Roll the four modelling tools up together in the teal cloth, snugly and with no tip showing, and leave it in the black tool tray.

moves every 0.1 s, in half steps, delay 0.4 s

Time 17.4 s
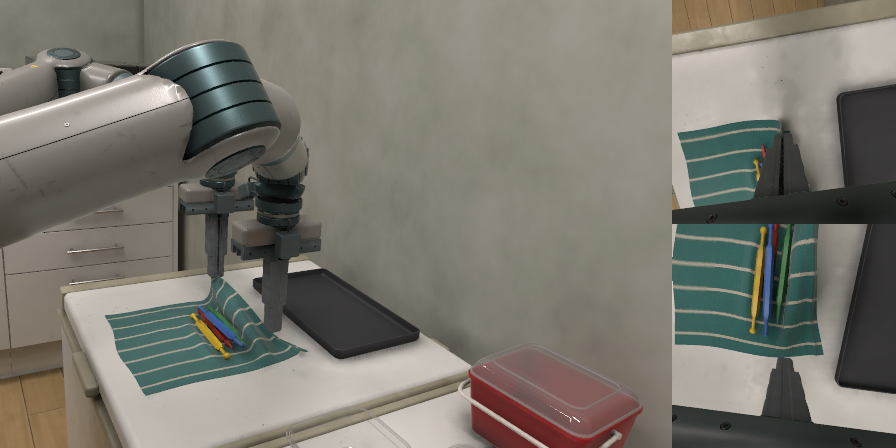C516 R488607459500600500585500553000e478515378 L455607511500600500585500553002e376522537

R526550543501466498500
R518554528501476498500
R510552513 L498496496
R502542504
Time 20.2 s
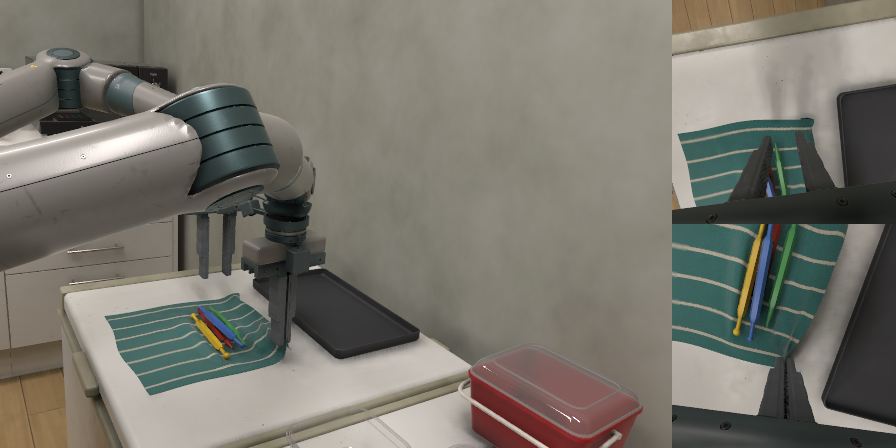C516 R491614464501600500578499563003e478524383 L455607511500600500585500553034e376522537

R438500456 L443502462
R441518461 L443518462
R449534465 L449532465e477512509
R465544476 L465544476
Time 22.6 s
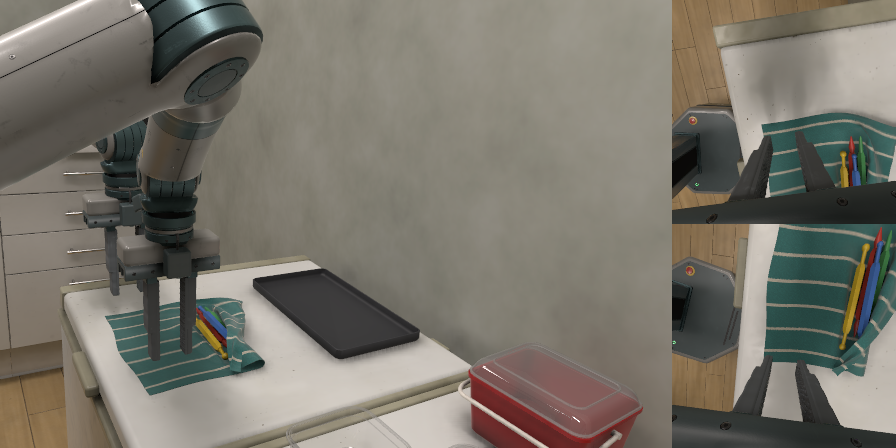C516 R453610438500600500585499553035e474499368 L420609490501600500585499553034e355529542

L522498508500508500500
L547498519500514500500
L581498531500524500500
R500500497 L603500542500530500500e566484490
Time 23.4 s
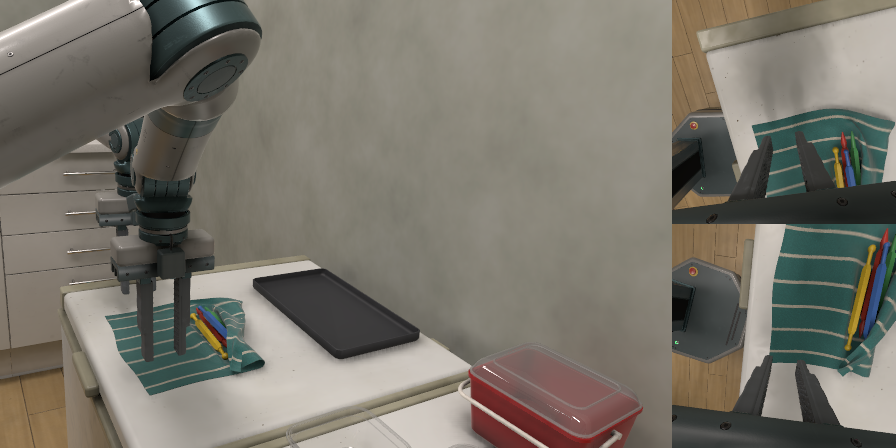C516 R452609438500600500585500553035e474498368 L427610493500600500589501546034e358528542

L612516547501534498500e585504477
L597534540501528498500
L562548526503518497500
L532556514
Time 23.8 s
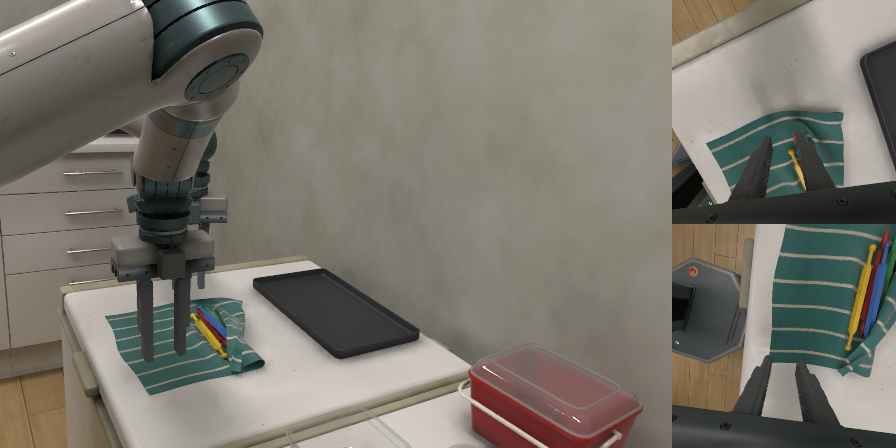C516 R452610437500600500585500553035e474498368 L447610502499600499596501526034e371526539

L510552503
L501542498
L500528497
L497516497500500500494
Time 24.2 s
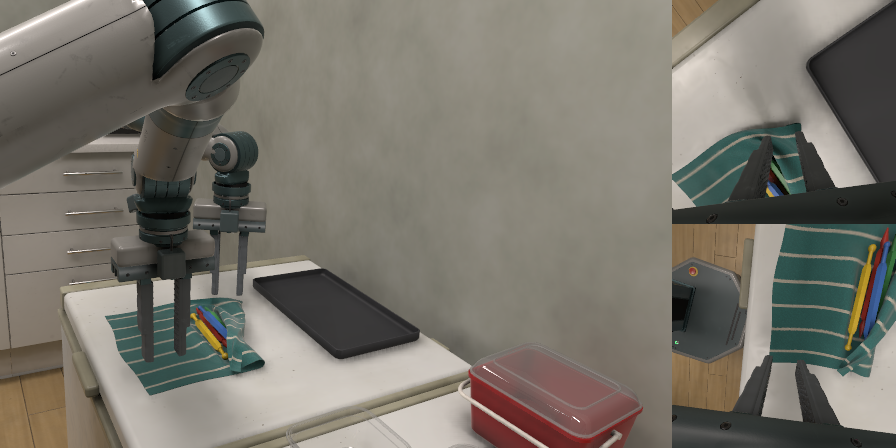C516 R452610437500600500585500553035e474498368 L462616508499600500599501511034e384528536

L496508499
L491508498499500502490
L488508498
L486508498500500503493
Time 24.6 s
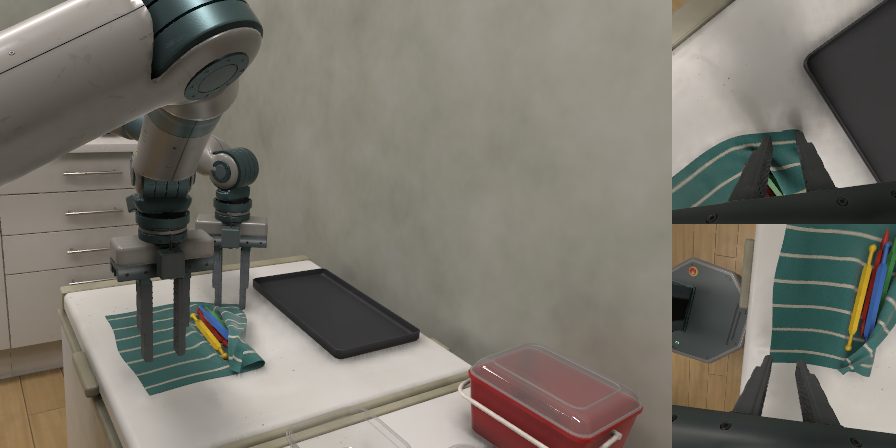C516 R452609437500600500585500553035e474498368 L463622508500600500599500511034e386532536

L483508499
L481510497500500503493
L479510498500500503493
L477510496
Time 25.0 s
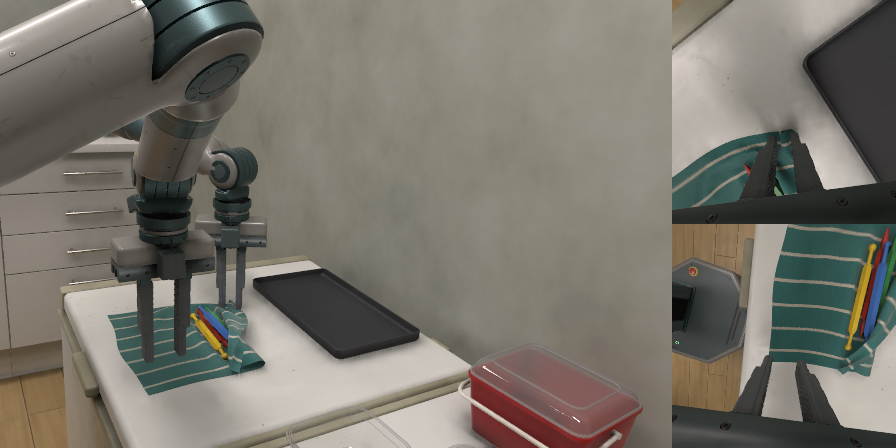C516 R452610437500600500585500553035e474498368 L463622508501600500599499511014e385532536

hold
hold
hold
hold
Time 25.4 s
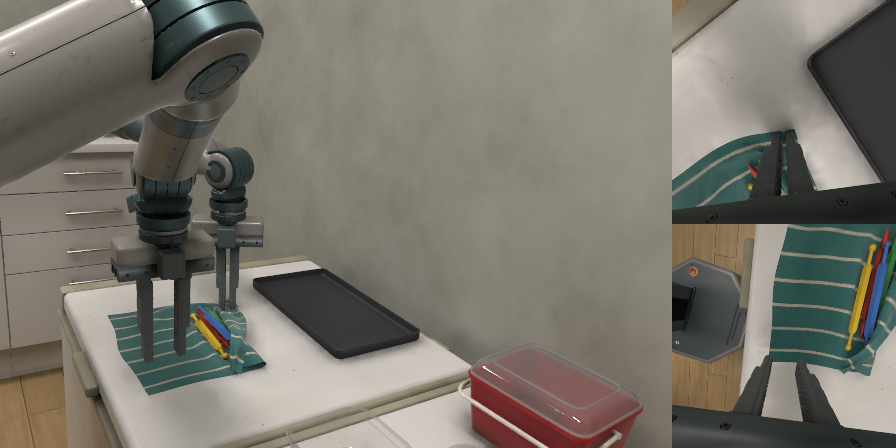C516 R452610437500600500585500553035e474498368 L462622508501600501599499510008e384532537

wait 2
L491506498e504498498
L491504498e504498498
L493502499e504498498
L494500498e507502498
L496500499e507500498
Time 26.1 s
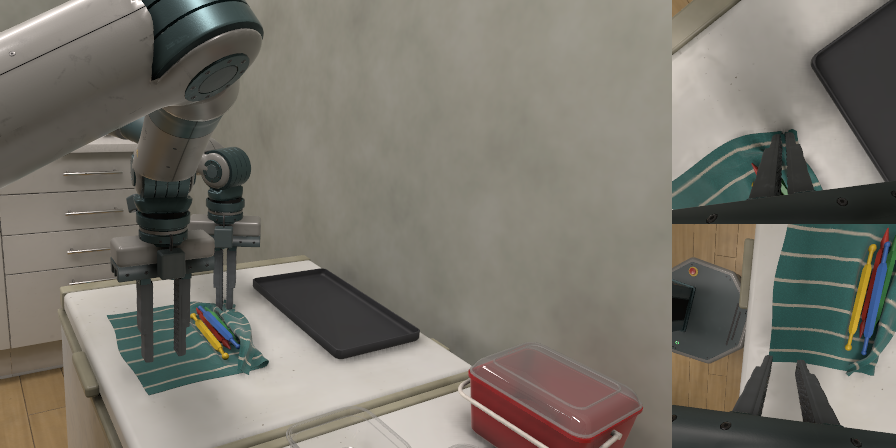C516 R452610437500600500585500553035e474498368 L461622508501600501599499510008e383532537

Le507500498
hold
hold
R519500508500510500494
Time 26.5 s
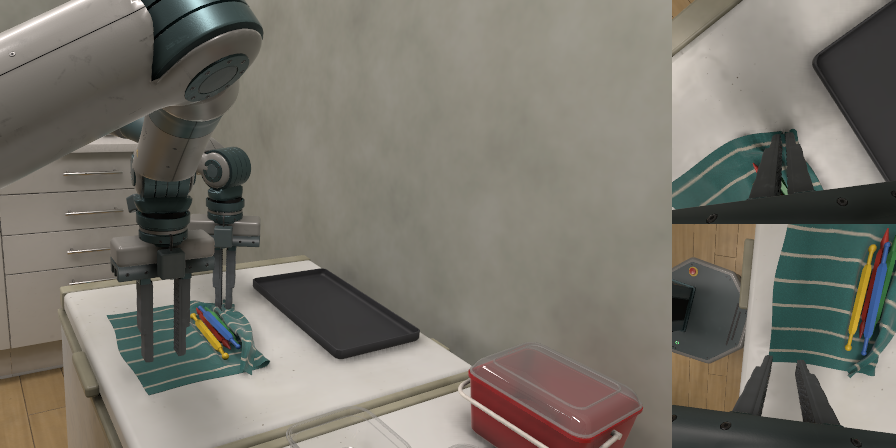C516 R452610438500600500585500553035e474498368 L460622508501600500599499510008e383532537

R542500522500522500500
R566500537500534500500
R578500544500540500500
R585502545498544499500
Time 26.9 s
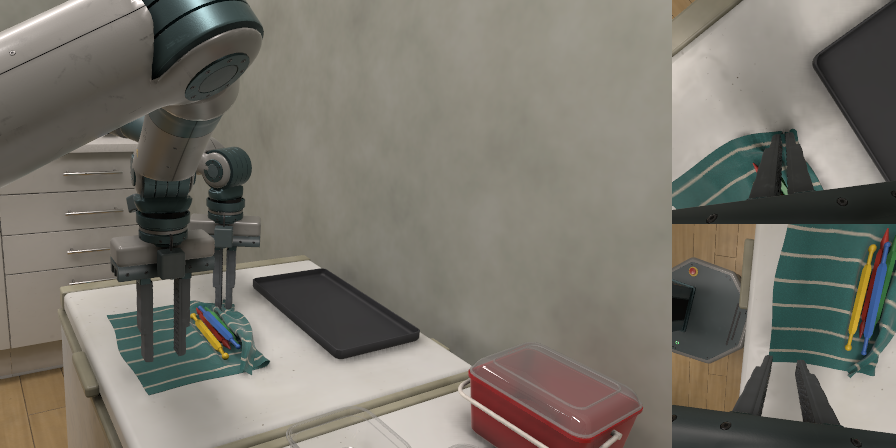C516 R452609438500600500585500553031e474498368 L460622508500600500599500510008e383531537

R586502547500544497500
R586504547500544497500e499532533
R579510546501542498500
R559530532501532498500
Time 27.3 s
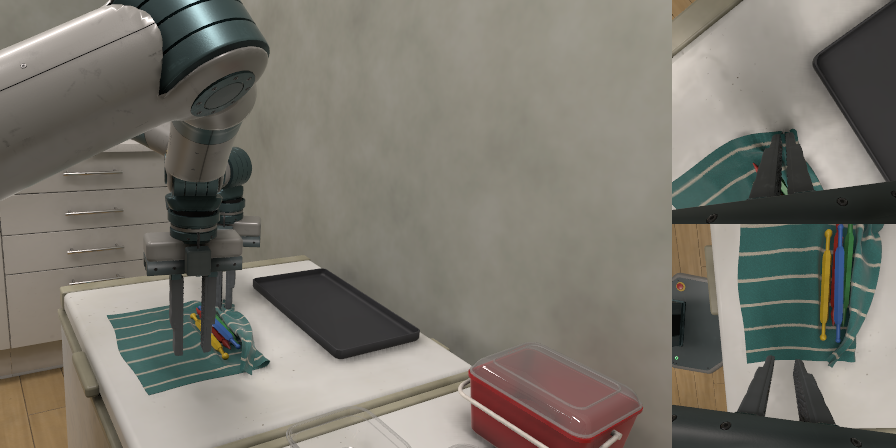C516 R462610444499600500593501536029e475501369 L460622508500600500599500510008e383531537

R536550520
R516556506
R506546502
R500528500
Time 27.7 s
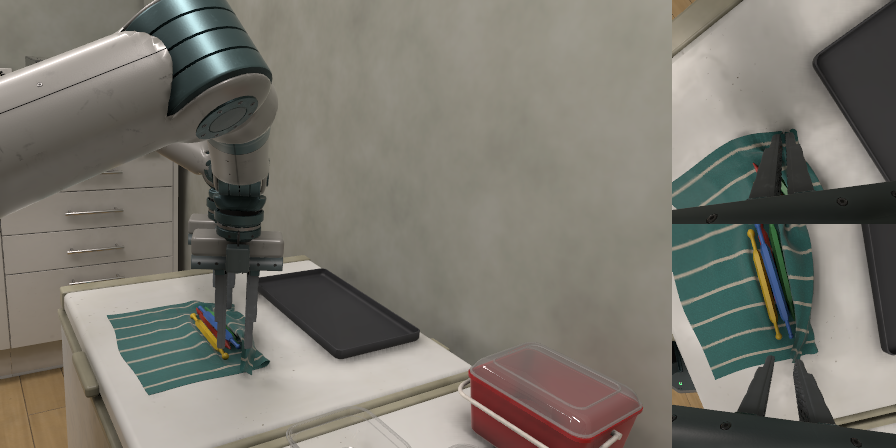C516 R476611452500600499599500512029e476506374 L460622508500600500599500510008e383531537

R498514499
hold
hold
hold
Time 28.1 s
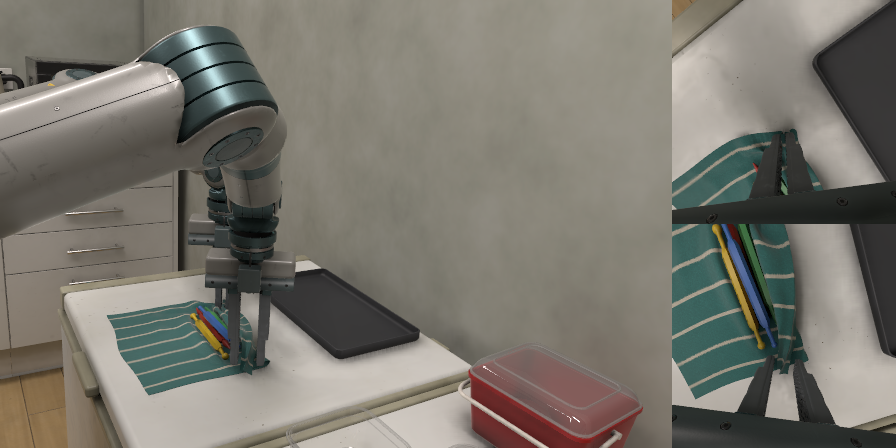C516 R480619453500600499600500507029e477513377 L460622508500600500599500510008e383531537

R500498497500500500492
hold
hold
hold
hold
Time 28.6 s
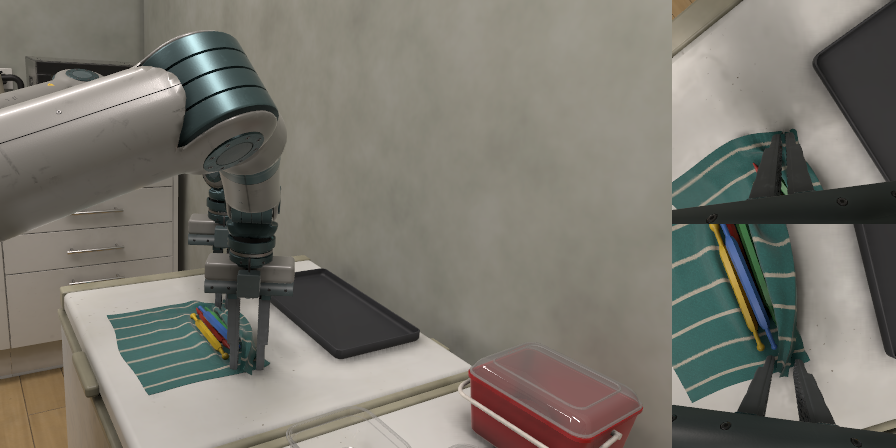C516 R480621453500600500600500507029e477514378 L460622508500600500599500510008e383531537

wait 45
R498498496500500500492
hold
hold
hold
R500498497500500500494
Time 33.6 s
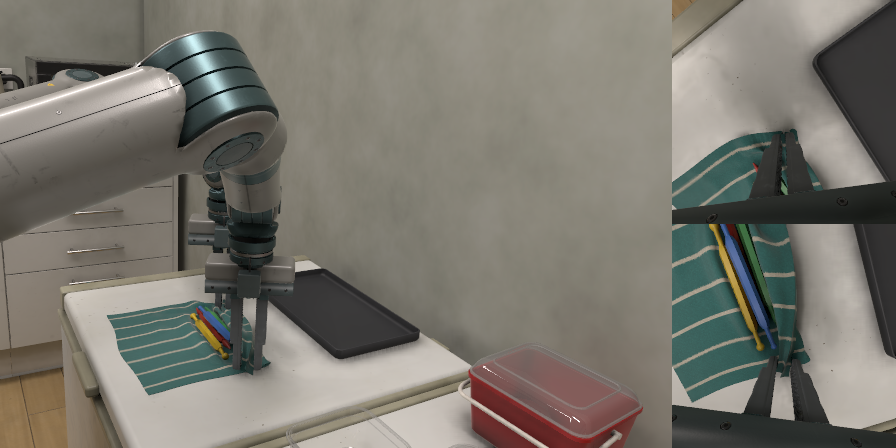C516 R480621453500600500600500507021e477514378 L460622508500600500599500510008e383531537

R500498497500500500494
hold
R498500496
hold
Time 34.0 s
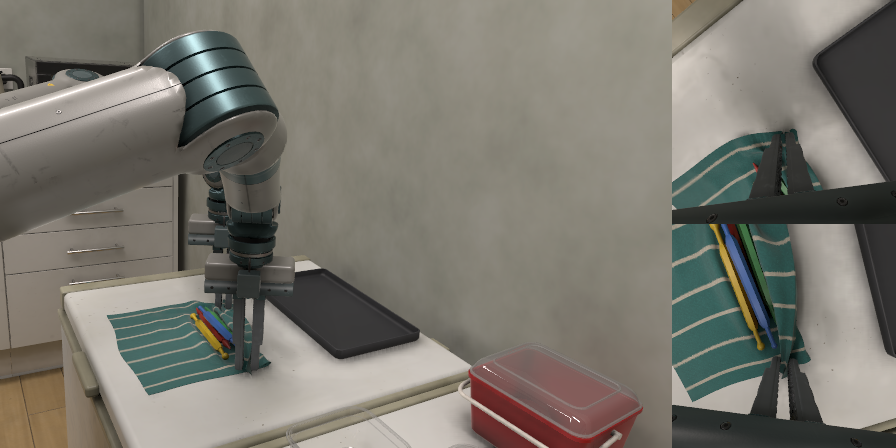C516 R480621453500600499600500507006e477514378 L460622508500600500599500510008e383531537

hold
R500498497
hold
hold
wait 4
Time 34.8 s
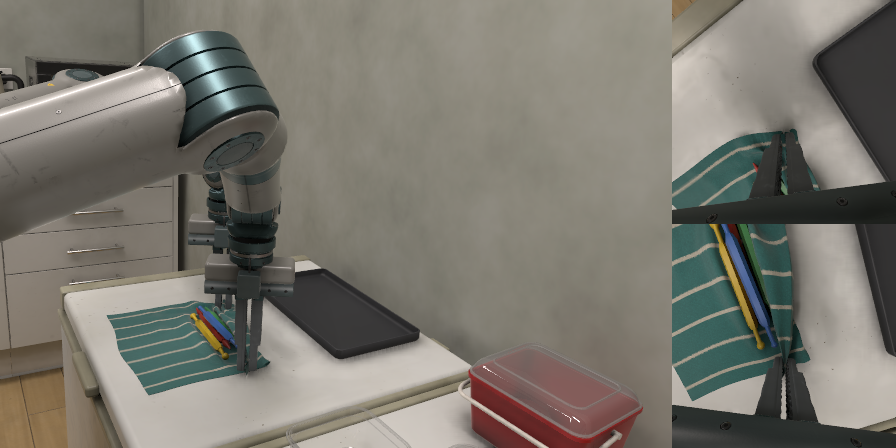C516 R480621453500600499600500507007e477514377 L460622508500600500599500510008e383531537

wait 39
R500484500500490500500 L493482499500490500500
R503468503500478500500 L487462500500478500500
R503456503500468500500 L479444500500468500500
R502452501500462500500 L471436497500464500500
R496456499502460501500 L463440495500460500500e465472504
R493462496502460501500 L454446490500458500500
R486472491500462500500 L447464482500458500500
R480484486500466500500 L441482474499460502500
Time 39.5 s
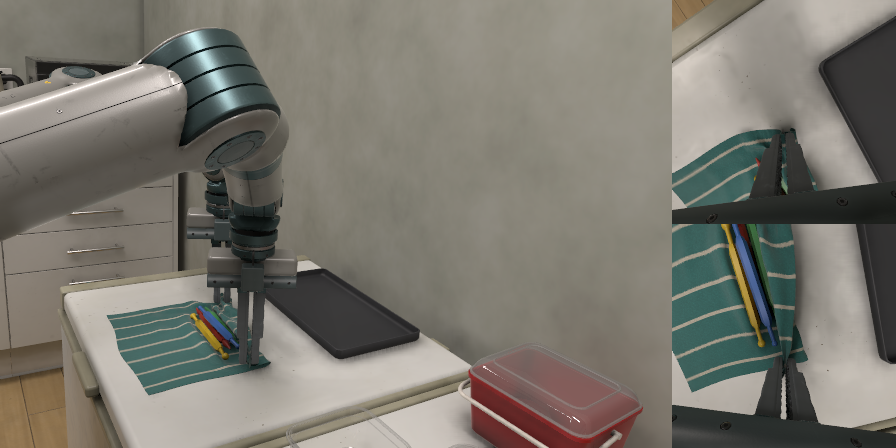C516 R480618453500600499599500514007e477513377 L459619508500600500598500517008e381530537

R473498482500470500500e501494493 L441504471499472502500
R471512481500476500500 L446522471
R476524482500484500500 L460536476
R482532485 L473542482
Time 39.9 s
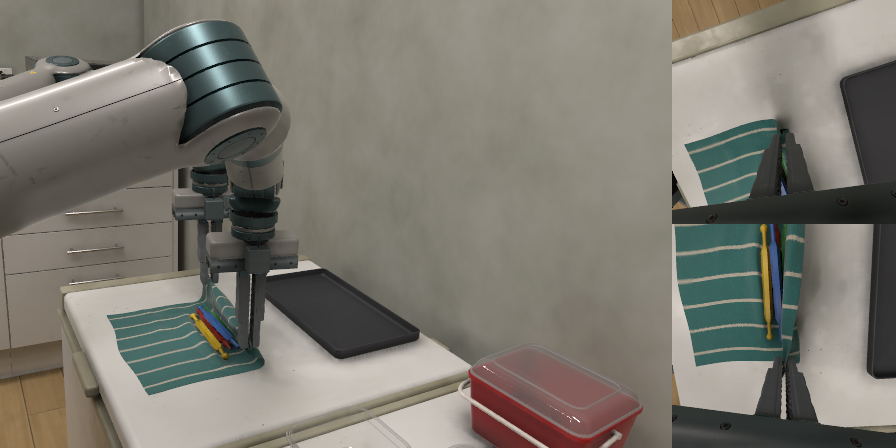C516 R479611453500600500592500538007e478511374 L452609507501600500591499542008e374526538

R489526491 L485532490
hold
hold
hold
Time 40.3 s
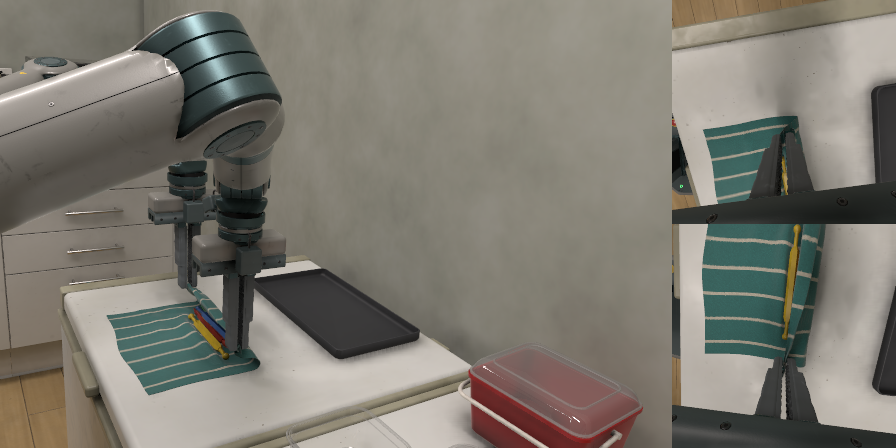C516 R475612451500600500585500552007e478510373 L443611503501600500585500553008e368527540

hold
hold
hold
R497506495 L497506495
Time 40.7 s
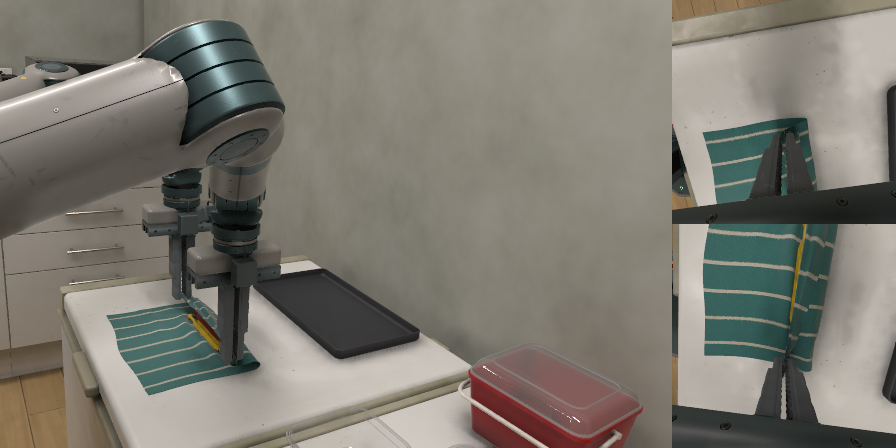C516 R474616450500600499585500553007e479511373 L441615502500600500585500553008e368529540

R494514495 L494514495
R494516495 L494516495
R495510496500500500518 L497510497500498500517e507498498
Le508494496
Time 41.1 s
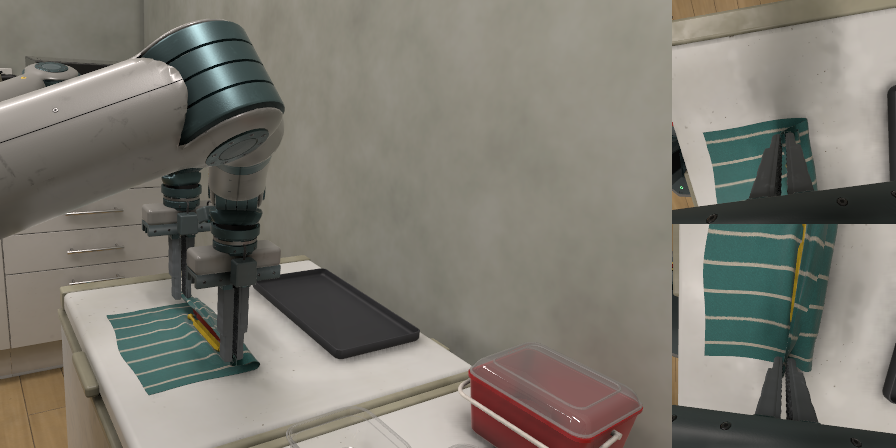C516 R474616450500600500585500553007e479511373 L441615502500600500585500553008e368529540

R497500495500500500520 L498498496500500500527
hold
R494498495 L492498494
R480494486 L479494488
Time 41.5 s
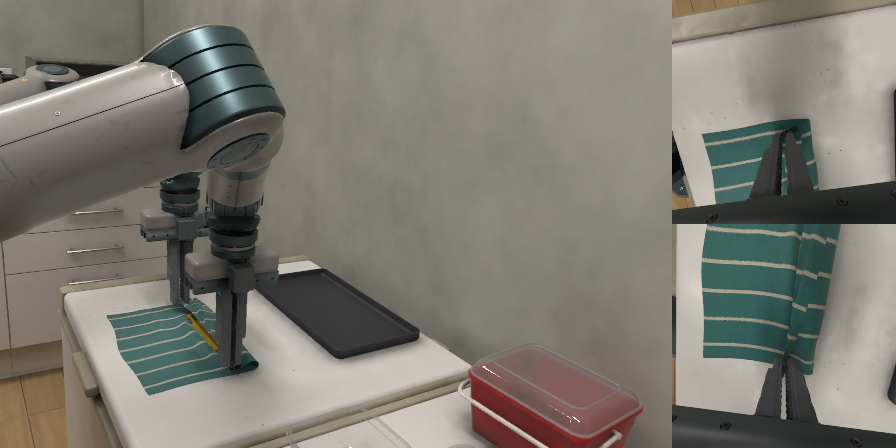C516 R473618450500600500585500553015e479512373 L441618502500600500585500553008e368530541

R464490478 L464490478
R448478469 L448478469
R437468466 L436466464
R430460462 L426458461
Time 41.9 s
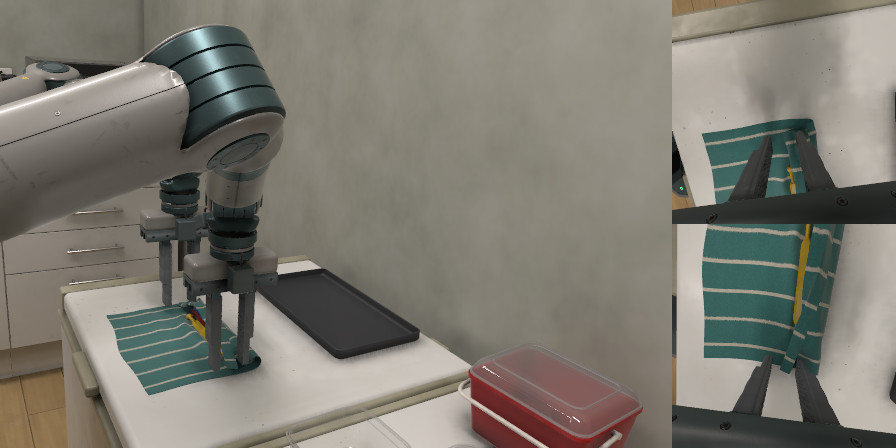C516 R473618449500600499585500553035e479512373 L441618501500600499585500553035e368529540

R425458458e479448485 L421458460
R431466460 L430468462
R445478466 L442480467502500501500
R466490479 L464490478
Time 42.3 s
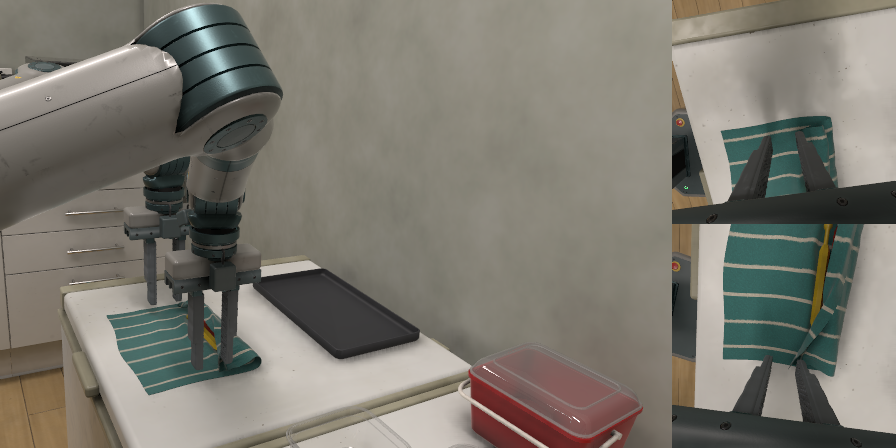C516 R466616445500600500585500553035e478508371 L433615497500600500585500553035e363529541

R483496489
L495496493
hold
hold
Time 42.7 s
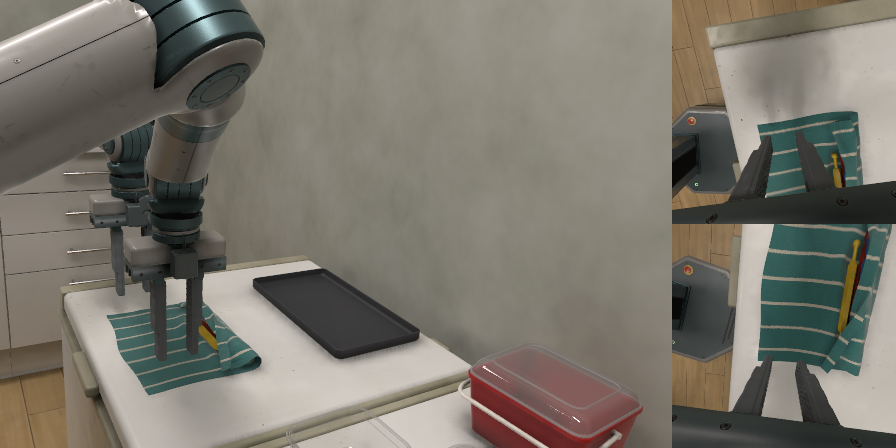C516 R455610439501600500585500553035e474499369 L422610491501600500585499553035e355529542

hold
R492518494 L497520497e504506501
R488540493 L493542496e506514502
R486558491 L493558496e506522505
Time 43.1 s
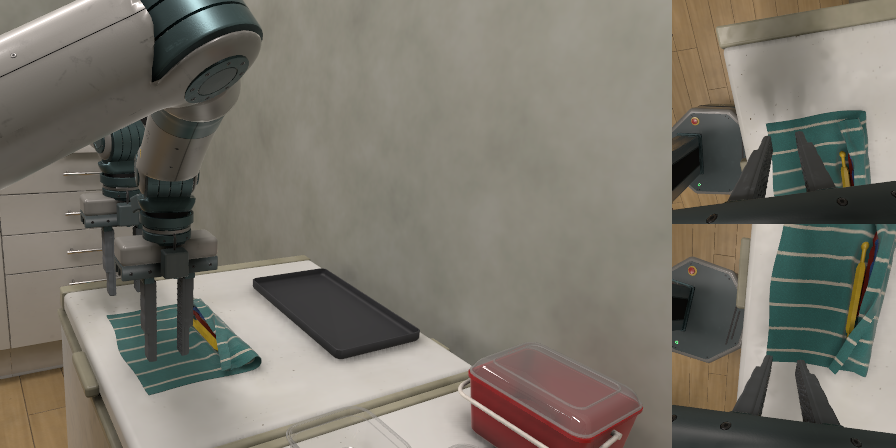C516 R453610438500600499585500553035e474498368 L420609490500600500585500553035e354529542

R490560494 L494560498e510522503
R494552495 L497550497e512520502
R497538495 L498540496e512516502
R498524496 L498524496e506512502
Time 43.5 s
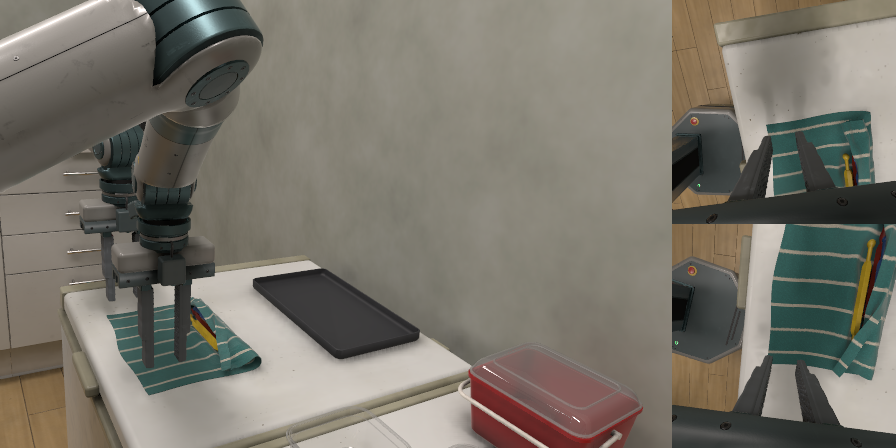C516 R452613438500600499585500553035e474499369 L419613490500600500585500553035e355530542

R498512499503498500494 L500512497500500500494e503508503
R500510500 L500510500e502504501
R504510501500500500490 L506510502498498499490
R507510504 L507510504
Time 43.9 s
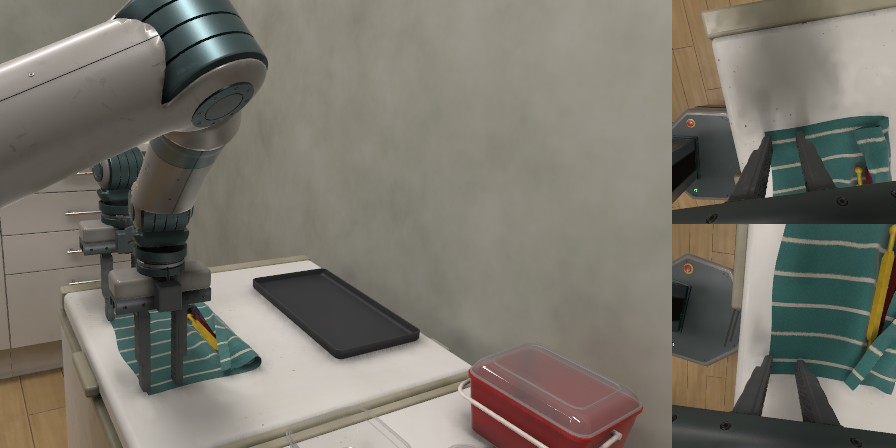C516 R451622437500600499585500553035e475504373 L419622490500600500585500553035e356533543

R512510505500500500492 L509510505500500500490
R513508506 L512510507500500500500
R513508506500500500494 L512510507500500500494
R516510509501500498494 L515510510500500497494
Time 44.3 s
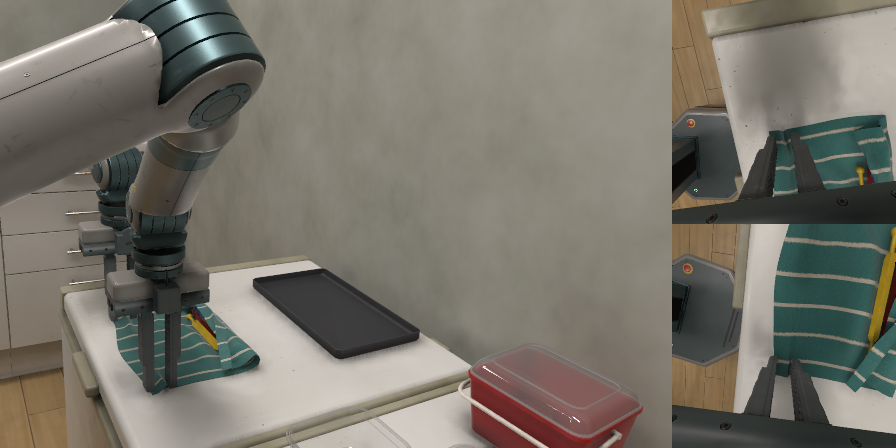C516 R450622437500600500585500553020e475504373 L419622490500600500585500553021e357533543

R516510509 L515510510
R516510509501500498500 L515510510501500498500
hold
hold
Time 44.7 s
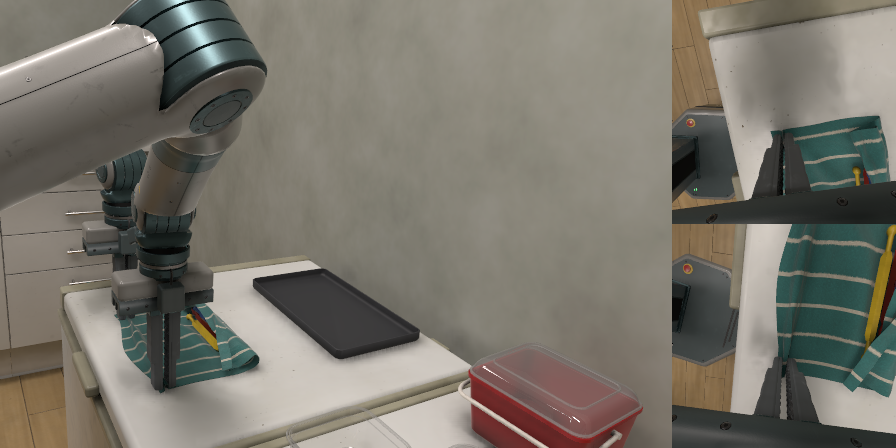C516 R452622438499600500585501553007e476505373 L420622490499600500585501553003e357533543

hold
hold
R504496501 L506496502
R502480501 L504480498
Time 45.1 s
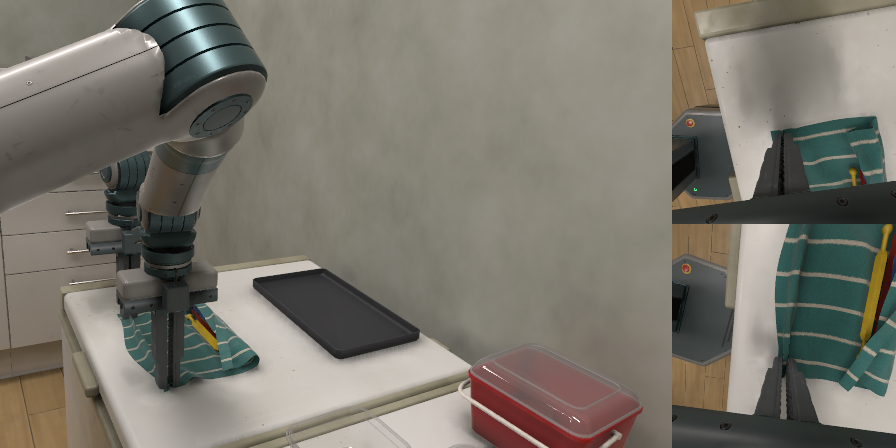C516 R453622439500600500585501553007e476506373 L421622491499600500585501553003e358533543

R502464501 L504464498
R498450499 L501450496
R498458496 L497458495
R498476496 L498476496
L498492499
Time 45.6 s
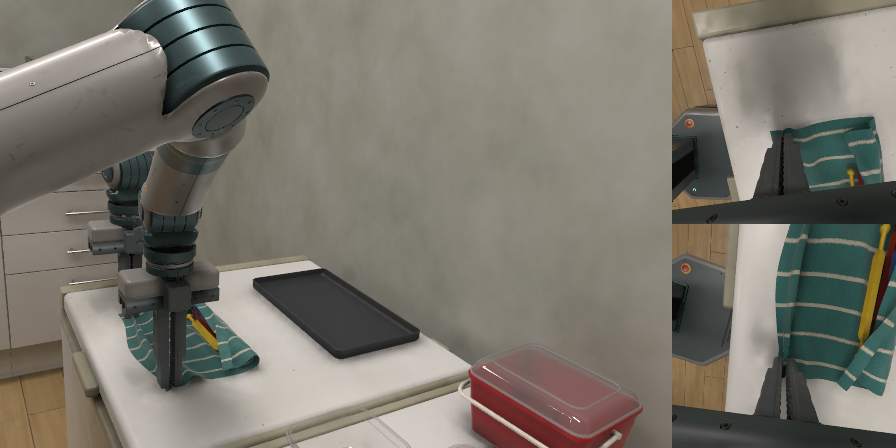C516 R454621439500600500585500553008e476506373 L422622491499600500585501553003e358533543

hold
hold
hold
hold
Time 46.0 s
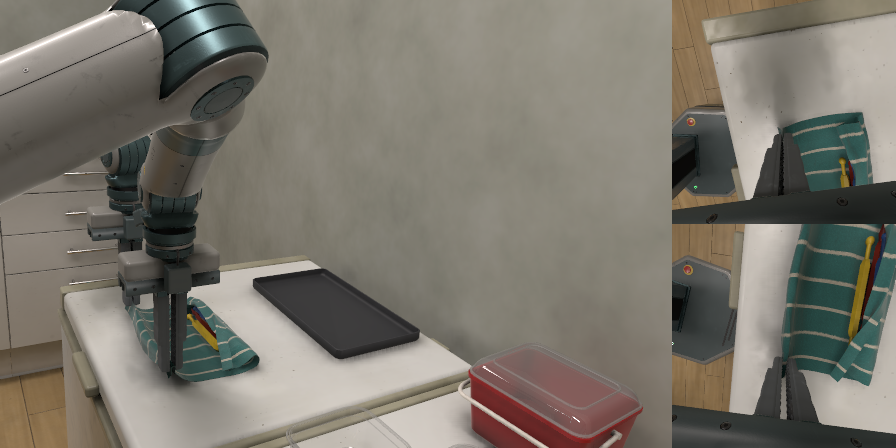C516 R453615439500600500585500553008e475502370 L422615491500600500585500553003e357531542

hold
hold
hold
hold
R510474506 L510474503
